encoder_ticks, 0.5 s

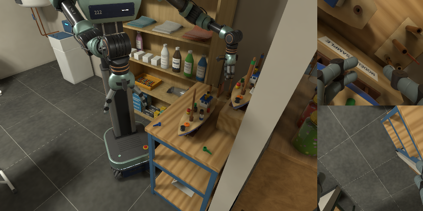R joints 46 -18 63 -13 -110 -82, 615 -88 350, 0 0 -100, 0 100 0, 126, tips 0 -75 146, 12 74 147, -12 74 147. L joints -2 57 79 55 -78 -32, 413 594 227, 6 5 -100, -92 40 -3, 36, tips 0 27 145, 12 -25 146, -12 -26 146. Torso joints 929. Base. Camera 1173 -185 785, -73 30 -62, 39 92 0
2567,1847,2770,1900,798,1118,126,0,-75,146,12,74,147,-12,74,147,2027,2694,2945,2676,1157,1679,36,0,27,145,12,-25,146,-12,-26,146,929,0,0,2048

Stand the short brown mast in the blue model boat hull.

2567,1848,2769,1900,798,1118,126,0,-75,146,12,74,147,-12,74,147,2049,2689,2762,2653,1249,1679,36,0,28,145,12,-26,146,-12,-26,146,929,0,0,2048
